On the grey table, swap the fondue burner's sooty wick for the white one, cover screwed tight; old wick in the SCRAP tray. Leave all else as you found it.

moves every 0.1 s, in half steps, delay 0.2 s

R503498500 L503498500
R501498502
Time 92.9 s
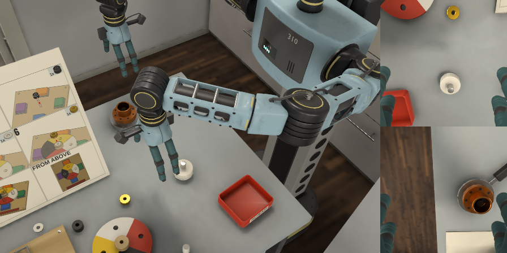C550 R449693479500600500552500415112t519434631i519566631m481566631r481434631e489628544 L481692390500600500448500585111t519566631i519434631m481434631r481566631e557644379

R499496508500504500500
R495494522498510501500
R487490538497518503500e510496522 L504500499
R482488558497524503500e519494533
R478488574497532503500e525496544
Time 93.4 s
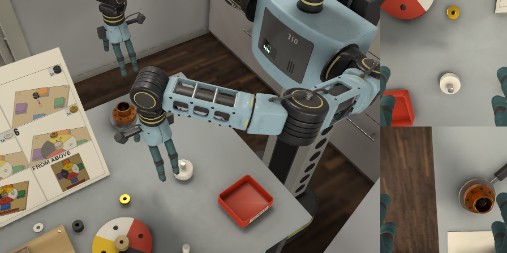C550 R448692481500600500549500413112t519434631i519566631m481566631r481434631e490628546 L481692390500600500448500585111t519566631i519434631m481434631r481566631e557644380

R477488590493540501500e529500556
R481492600490546500500e534506565
R487500608486550496500e540514573
R497510608484554493500e543526576
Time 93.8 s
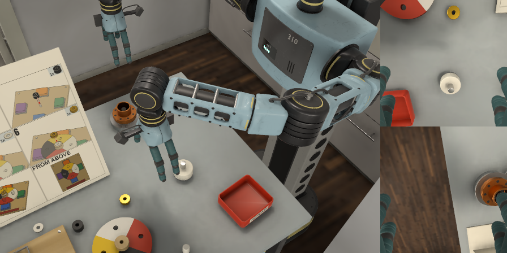C550 R444691493499600496532497405112t519434631i519566631m481566631r481434631e495628556 L481692390500600500448500585111t519566631i519434631m481434631r481566631e557644379

R506524600479556486500e543542579
R518538586473556483500e540556576
R529554561468552477500e536570571
R539568530465548472500e526584558
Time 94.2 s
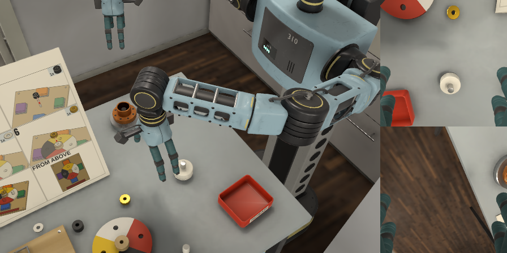C550 R443693511501599485501485401112t519434631i519566631m481566631r481434631e502634570 L481692390500600500448500585111t519566631i519434631m481434631r481566631e557645379

R549576497464540468500e519592546
R546572478469528468500e509592531
R537564473478514476500e498588517
R527554470487502484500e489578506
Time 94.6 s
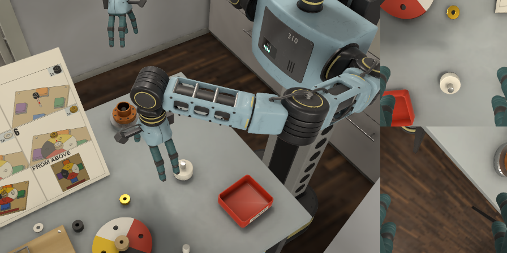C550 R448704515509593464472468410112t519434631i519566631m481566631r481434631e507648579 L481692390500600500448500585111t519566631i519434631m481434631r481566631e557645379

R522548464492494491500e481568495
R521542452496488495500e475562484
R519538444500484497500e467562478
R518530437503482500500e461542467 Le498498504
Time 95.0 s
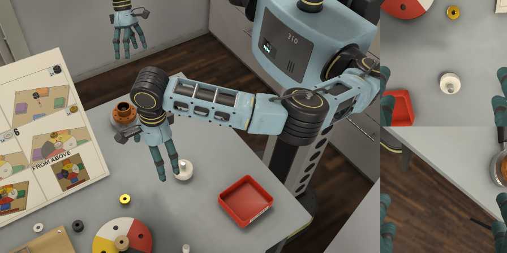C550 R453713510517588456467464413112t519434631i519566631m481566631r481434631e505659579 L481692390500600500448500585111t519566631i519434631m481434631r481566631e557645379

R516522433507478502500e456526464
R514514435509476505500e453510458
R510506438515474509500e451496455
R506500449518476513500e455484457
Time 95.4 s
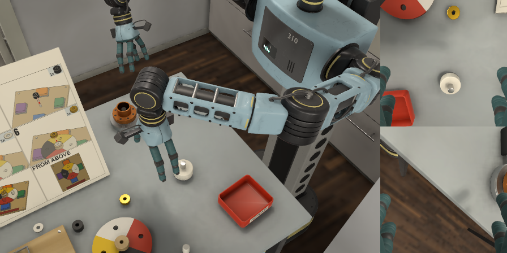C550 R455718500522589460476465410112t519434631i519566631m481566631r481434631e498665573 L481692390500600500448500585111t519566631i519434631m481434631r481566631e557644379

R499494460521476517500e456476455
R493490472522480518500e465466459 Le498502504
R489486483523482520500e471460461
R485482494523486520500e477454465
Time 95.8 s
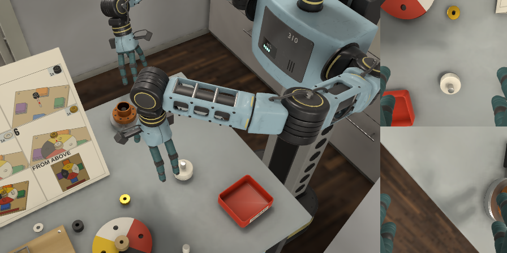C550 R456719492521594472491473404112t519434631i519566631m481566631r481434631e492662566 L481692390500600500448500585111t519566631i519434631m481434631r481566631e557644379

R481478502523488520500e483456473
R478478508523490520500e487454474
R479476512521494519500e491458479
R480478513518496516500e494458479
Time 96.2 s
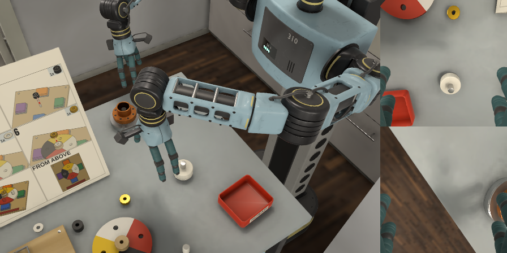C550 R452717491512598486502486401112t519434631i519566631m481566631r481434631e489655562 L481692390500600500448500585111t519566631i519434631m481434631r481566631e557644380

R483480514516498513500e497468487
R486482514513498513500e497472487
R490486510510498510500e498482491
R495490507e499484493
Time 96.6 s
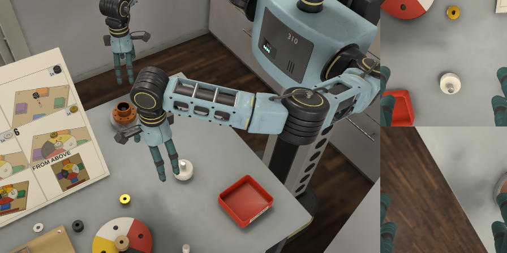C550 R449713494503600496505496400112t519434631i519566631m481566631r481434631e488649560 L481692390500600500448500585111t519566631i519434631m481434631r481566631e557644380

Re498494494
hold
hold
hold
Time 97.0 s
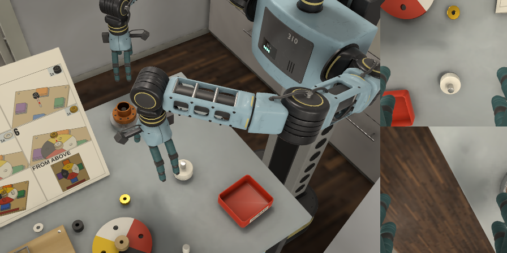C550 R447712495500600500506500400112t519434631i519566631m481566631r481434631e488648559 L481692390500600500448500585111t519566631i519434631m481434631r481566631e557644380

hold
hold
R506498501
R507496499
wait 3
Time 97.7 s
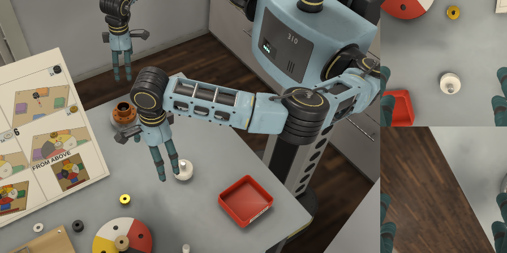C550 R448712495500600500506500400112t519434631i519566631m481566631r481434631e488648559 L481692390500600500448500585111t519566631i519434631m481434631r481566631e557644380

R504498492t500502500i500498500m500498500r500502500 L505502509501488504500t500498500i500503500m500503500r500497500
R503496485t500512500i500488500m500488500r500512500 L508504519503474507500t500488500i500512500m500512500r500488500
R505492471 L510510535507452512500t500488500i500512500m500512500r500488500
R506490462t500511500i500489500m500489500r500511500 L513514548511434517500t500489500i500511500m500511500r500489500
R507488448t500501500i500500499m500500499r500500499 L519520565516414520500t500489500i500511500m500511500r500489500
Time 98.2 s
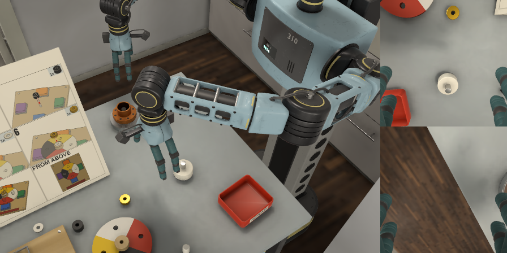C550 R448711493500600500506500400097t519444632i519557632m481557632r481443632e488647558 L481693392497600501437497578097t519556631i519443631m481443631r481557631e559644378

R507486438t500510501i500485502m500485502r500515502 L521524578522400524500t500489500i500511500m500511500r500489500
R508484427t500504500i500496500m500496500r500504500 L523528589529392523500t500489500i500511500m500511500r500489500
R509482418 L522532595534390524500t500489500i500511500m500511500r500489500
R509484413t500505500i500491500m500491500r500509500e480476424 L522534601540390521500t500489500i500511500m500511500r500489500
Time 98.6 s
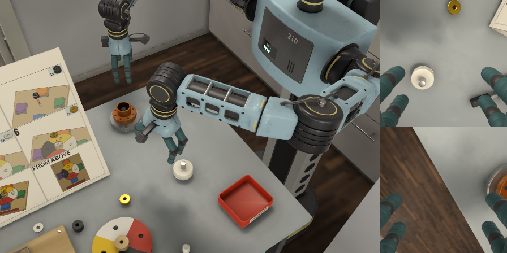C550 R448710485500600500506500400083t519451632i519549632m481549632r481451632e484644550 L483696402484599505411484542075t519545631i519453631m481453631r481547631e564644372

R510486410t500520499i500469497m500469497r500531497 L523536602546390519500t500489500i500511500m500511500r500489500
R509488413t500505500i500492500m500492500r500508500 L521538603551392518500t500495500i500511500m500511500r500489500
R509492416t500493499i500510499m500510499r500490499 L520540602557394516500t500495500i500505500m500505500r500495500
R510498426 L516542600561398515500t500496500i500505500m500505500r500495500
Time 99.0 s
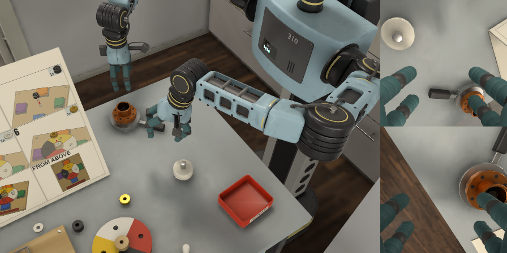C550 R449707469500600501506501400050t519464632i519530632m481530632r481470632e481641538 L486702421464593511410469469048t519531631i519467632m481467632r481533632e567644370

R507504435 L511546594565402514500t500490498i500512497m500512497r500488497
R507514451t500497500 L505548583564412513500t500498499i500502499m500502499r500498499
R505520465 L499552572559424509500t500501500
R504522479 L493550552543446506500i500497501m500497501r500503501
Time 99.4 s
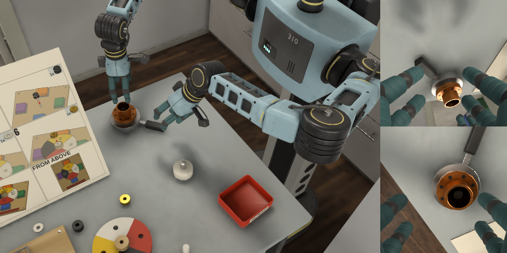C550 R450708458500600501506501400080t519452631i519548632m481548632r481452632e480641527 L487710437449584517445483418032t519524630i519476630m481476630r481524630e564649371

R504522489 L490544536528466503500
L491528518
L496514508507492502500
hold
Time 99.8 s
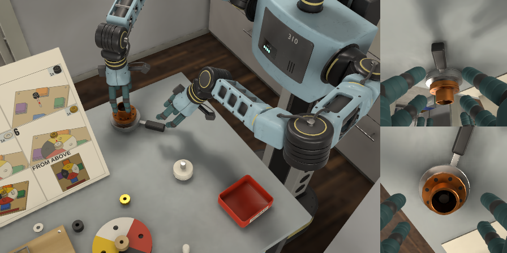C550 R450711455500600500506500400081t519451631i519548631m481548631r481452631e479642525 L485716443442579519467499406038t519527631i519473631m481473631r481527631e561657373

R503500500
hold
hold
hold
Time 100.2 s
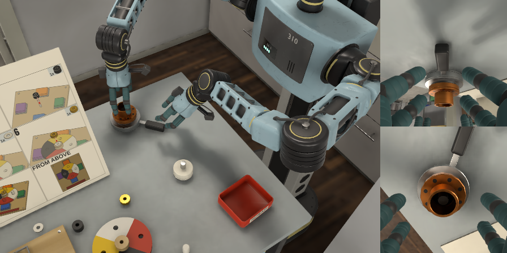C550 R450712455500600500506500400081t519451631i519548631m481548631r481452631e479642525 L485718444441579519469500405038t519527631i519473631m481473631r481527631e560658373

hold
L504498499
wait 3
R503510500 L495510504
R503522500 L488524507500498500500
R501540502500502500500 L479540512500496500500
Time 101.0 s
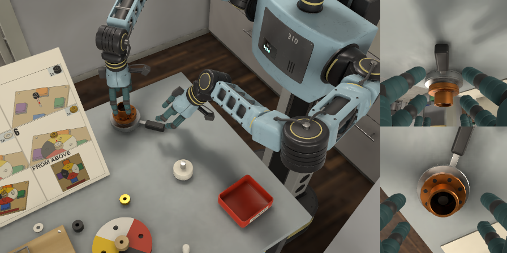C550 R450712455500600500506500400081t519451631i519548631m481548631r481452631e479643525 L485718444441579519469500405038t519527631i519473631m481473631r481527631e560658373

R501550502 L473548514500494500500
R500550500 L476546514500494500500
R501546502 L482538509
R503534500 L487530506e487514516
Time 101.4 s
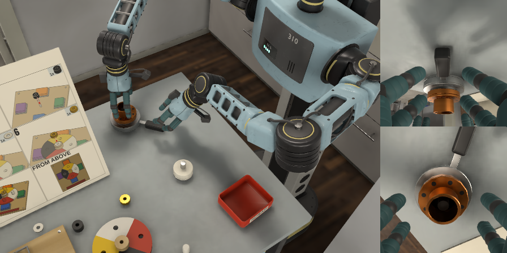C550 R450719455500600500505500400081t519451631i519548631m481548631r481452631e479646524 L481724446441579518471500404038t519527631i519473631m481473631r481527631e557663376

R503528500 L491524505
R503522500 L490522503
R503520500 L493518503
L494514502
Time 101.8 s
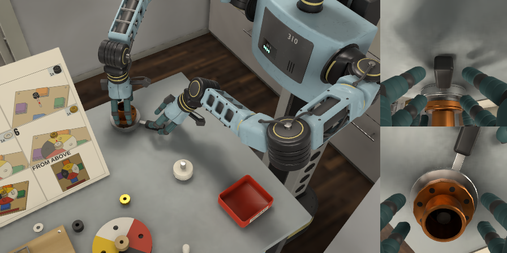C550 R450725455500600500505500400081t519451631i519548631m481548631r481452631e478648523 L478729447441579517472500404038t519527631i519473631m481473631r481527631e555665379

R503506500 L498506501
hold
hold
hold
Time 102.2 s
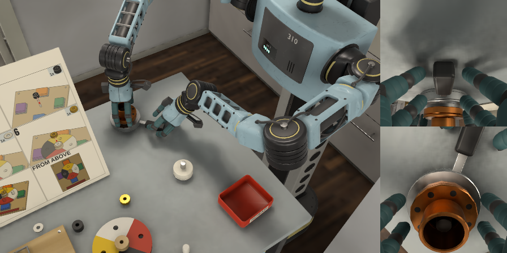C550 R450727455500600500505500400081t519451631i519548631m481548631r481452631e478649523 L477732447441579517472500404038t519527631i519473631m481473631r481527631e554666380

Rt500505500i500496500m500496500r500504500 L502500499t500495500i500505500m500505500r500495500
R502500499 L502502499
Ri500496500m500496500r500504500 Lt500495500i500505500m500505500r500495500
Rt500505500i500496500m500496500r500504500 Lt500495500i500505500m500505500r500495500
Rt500505500i500496500m500496500r500504500 Lt500495500i500505500m500505500r500495500
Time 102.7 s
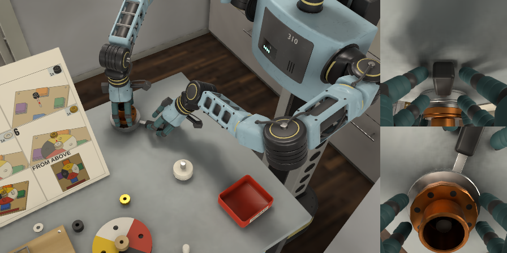C550 R450727455500600500505500400074t519455631i519545631m481545631r481455631e478649523 L477732447441579517472500404030t519523631i519477631m481477631r481523631e554667380

Rt500505500i500496500m500496500r500504500 Lt500495500i500505500m500505500r500495500
Rt500505500i500496500m500496500r500504500 Lt500495500i500505500m500505500r500495500
Rt500499500i500496500m500496500r500504500 Lt500495500i500505500m500505500r500495500
Rt500499500i500495500m500500499r500505500 Lt500499500i500501500m500505500r500495500
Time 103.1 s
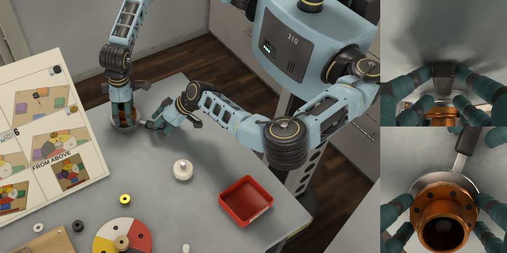C550 R450727455500600500505500400065t519460631i519541631m481541631r481459631e478649523 L477732447441579517472500404021t518518631i519480631m481483631r481517631e554667380

Lt500500499m500505500r500495500
Rt500507499i500491499m500491499r500509499 Lm500505500r500495500
Rt500519497i500473495m500472496r500528495 Lm500505500r500495500
Rt500530493i500457486m500456487r500543486 Lm500505500r500495500
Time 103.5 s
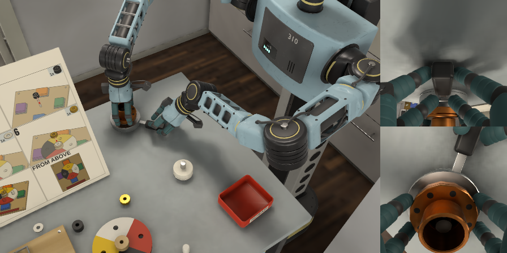C550 R450727455500600500505500400063t519460631i519539631m481541631r481461631e478649523 L477732447441579517472500404021t518518631i519480632m481488631r481512631e554667380

R503498500500496500500t500531492i500454483m500454484r500546483 Lt500501500m500505500r500495500
R503498500500474500500i500454482 Lm500505500r500495500
R503496500500446500500t499529492 Lt500490497i500517494m500514493r500486493
R503496500501410502500 Lt500479491i500532484m500528481r500472481
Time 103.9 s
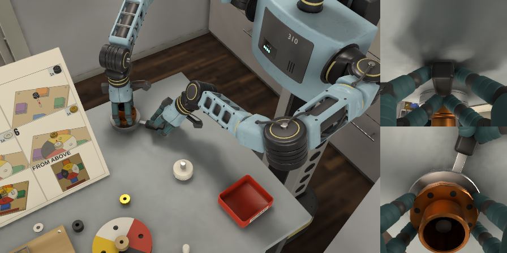C550 R450727455500600500508500400057t520464630i519537631m481538631r481463631e478649523 L477732447441579517472501404022t518519631i519480631m481493631r481507631e554667380

R503496503501384502500e500502500 Lt500473485i500542472m500536469r500464469
R503496503501368502500 Lt500476486i500542472m500535470r500465470
R503496500500362500500 Lt500475487i500543472m500536471r500464471
R503496500500360500500 Li500542473
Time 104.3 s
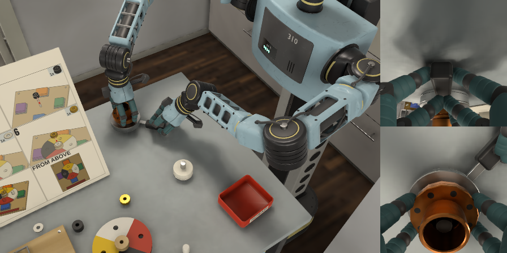C550 R450727455500600500561500421057t519464630i519537631m481538631r481463631e478650523 L477732447441579518472501404016t518514629i519482631m481495630r481505630e554667380

R503496500501360502500
R503496500501360502500
R504496499501362502500
R503496500500362500500
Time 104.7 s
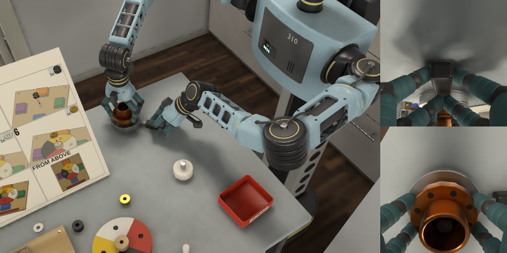C550 R450727455500600500599500488057t519464630i519537631m481538631r481463631e477652524 L477732447441579518472501404016t518514629i519482631m481495630r481505630e554667380

R502494499500360500500e500502497
R503496500500360500500
R504494499500360503500
R504494499500362503500
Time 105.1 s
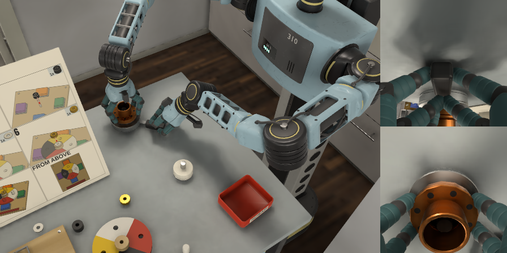C550 R450727455500600500578500563057t519464630i519537631m481538631r481463631e477653524 L477732447441579518472501404016t518514629i519482631m481495630r481505630e554667380

R503494500500362500500
R503496500500360500500
R503496500500360500500
R502494499501360502500e500502497
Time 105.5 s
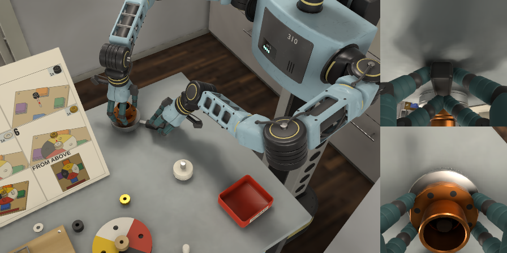C550 R450727455500600500510500600057t519464630i519537631m481538631r481463631e477654525 L477732447441579518472501404016t518514629i519482631m481495630r481505630e554667379

R503494500501362502500
R503494500500362500500
R503494500500362500500
R503494500500360500500
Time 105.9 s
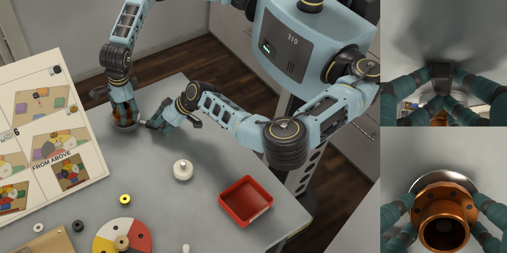C550 R450727455500600500436500577057t519464630i519537631m481538631r481463631e477655525 L477732447441579518472501404016t518514629i519482631m481495630r481505630e554667380

R503494500500360500500
R503494500500360500500e499502496
R502494499500362500500
R503494500500362500500
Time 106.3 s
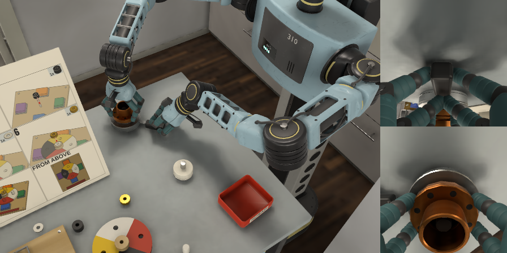C550 R450726455500600500400500507057t519464630i519537631m481538631r481463631e477656525 L477732447441579517472500404016t518514629i519482631m481495630r481505630e554667380

R503494500500364500500
R503494500500378500500
R503494500500400500500
R503494500502434499500i501455482m501455483r501545482
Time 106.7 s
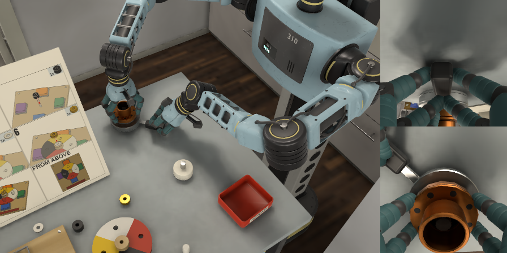C550 R450726455499600500423499436057t519464630i519537631m481538631r481463631e477657526 L476732447441579517472500404016t518514630i519482631m481495630r481505630e554667380

R503492500i501455482m501455483r501545482
Ri501455482m501455483r501545482
Ri501455482m501455483r501545482
R503494500500500500500i501455483m501455484r501545483
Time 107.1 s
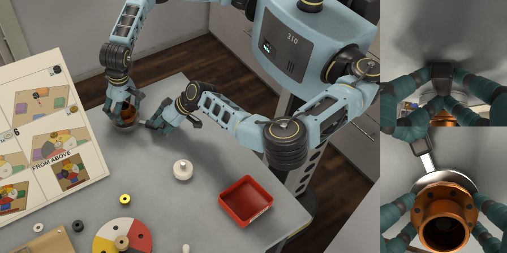C550 R450726455500600500445500417057t519464630i519537631m481538631r481463631e477657526 L476732447441579518472501404016t518514630i519482631m481495630r481505630e554667380

Ri501455483m501455484r501545483
Ri501455482m501455483r501545482
Ri501454482m501455483r501545482
R503496500t499515498i501475495m501475495r501524495
R503500500t500501500i500501500m500500501r500500501
R503502500t500498500i500502500m500502500r500498500
Rt500496500i500504500m500504500r500496500
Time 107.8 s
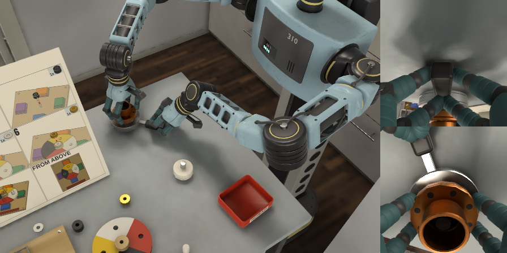C550 R450726455500600500445500417059t519463631i519538631m481539631r481462631e477657526 L476732447441579517472500404016t518514630i519482631m481495630r481505630e554667380

R503500500500514500500t500492500i500507500m500507500r500492500
R503500500500540500500t499491500i500508499m500508499r500492499e501492494
R503500500500572500500t499495501i500505500m500504500r500495500
R502498499500604500500i500501500m500501500
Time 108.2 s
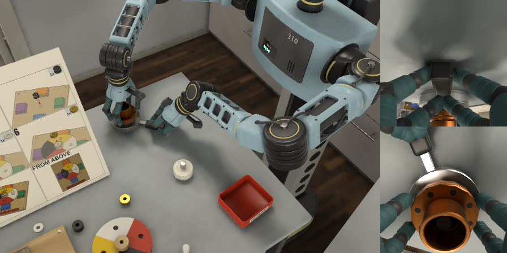C550 R450726455500600500438500421073t519455631i519545631m481546631r481456632e477657526 L477732447441579517472501404016t518514630i519482631m481495630r481505630e554667380

R502498499500624500500t500501500m500499500
R503498500500634500500r500501500
R503498500500638500500m500499500
R503498500500638500500
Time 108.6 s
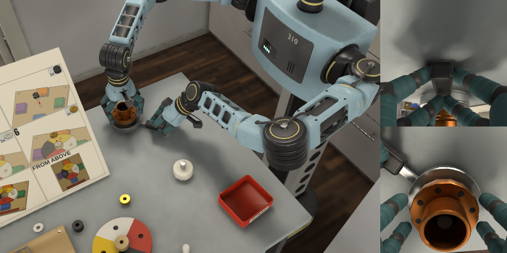C550 R450726455500600500404500474076t519454631i519546631m481546631r481454631e477656525 L477732447441579517472501404016t519514630i519482631m481495630r481505630e554667380

R503498500500638500500e501492494
R503498500500638500500
R503498500500640500500
R503498500500640500500
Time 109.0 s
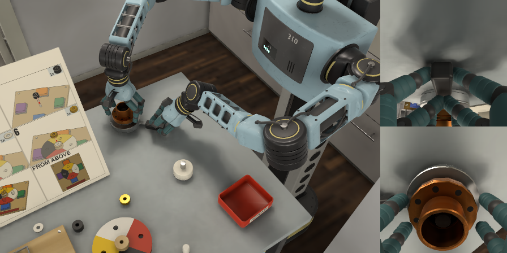C550 R450726455500600500413500550076t519454631i519546631m481546631r481454631e477655525 L477732447441579517472501404016t519514630i519482631m481495630r481505630e554667380

R503498497500640500500
R503498497500638500500
R503498500500638500500e501492494
R503498500500638500500
